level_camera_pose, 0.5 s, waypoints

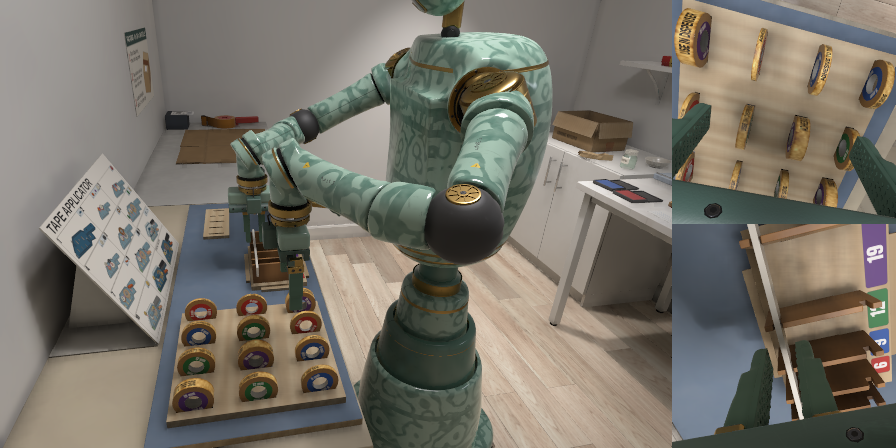R -177 498 973, 0 100 0, 98 0 21, 20. L -64 432 670, 0 100 0, 23 0 -97, 110. Base. Camera 602, 2 43 90, 100 -4 0
R456624493500600500598500521020 L484608418500600500523500403110 B500500500

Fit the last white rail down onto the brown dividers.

R454601513501600501598499521020
